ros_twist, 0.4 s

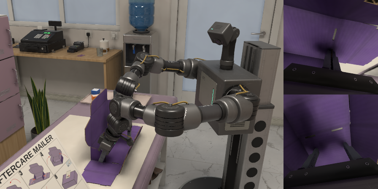R 569 33 20, 2 5 -100, -93 37 0, 80. L 656 183 22, 35 -14 -93, 37 93 0, 3. Base. Camera 630 1265 736, -13 -93 -36, -99 13 1

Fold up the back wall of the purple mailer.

right_twist: {linear: {x: -0.027, y: -0.063, z: 0.065}, angular: {x: 0.30, y: -0.12, z: 0.05}}
right_gripper: {position: 0.077}
left_twist: {linear: {x: -0.001, y: 0.003, z: 0.000}, angular: {x: 0.00, y: -0.01, z: 0.00}}
left_gripper: {position: 0.000}
cmd_vel: {linear: {x: 0.000, y: 0.000}, angular: {z: 0.000}}
